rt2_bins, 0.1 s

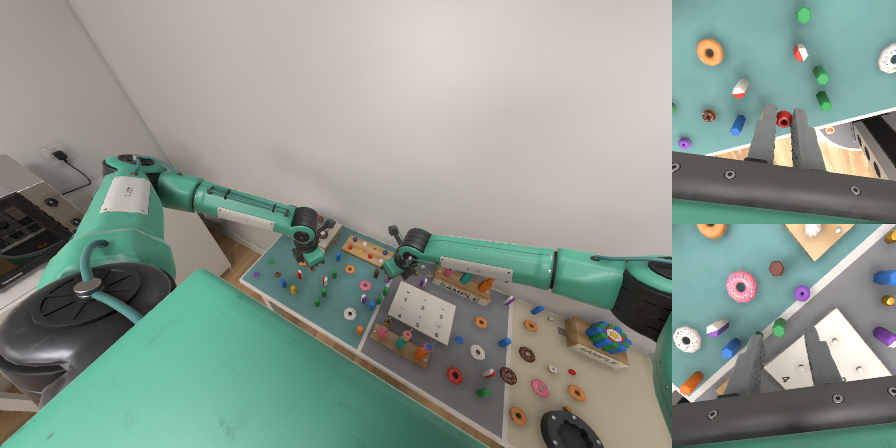R 537 60 123, 9 15 -98, 85 -53 0, 37. L 420 303 150, 1 1 -100, -46 -89 -1, 14. Base. Camera 124 41 790, 58 33 -75, 49 -87 0

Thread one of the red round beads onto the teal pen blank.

0 136 131 114 131 127 132 169 127 109 133 128 128 128 235 128 128 128
